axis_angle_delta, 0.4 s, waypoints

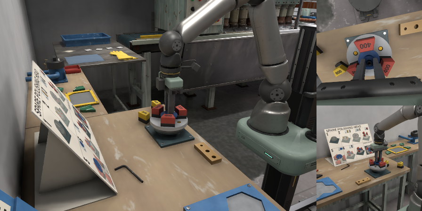R 479 -50 102, 0 0 -100, 11 99 0, 19. Base. Camera 842 655 471, -38 -83 -41, -91 41 1

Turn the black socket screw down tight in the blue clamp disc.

position: 0.0 0.0 0.0; rotation: 0.00 0.00 1.00 50.9
base: 0.0 0.0 0.0
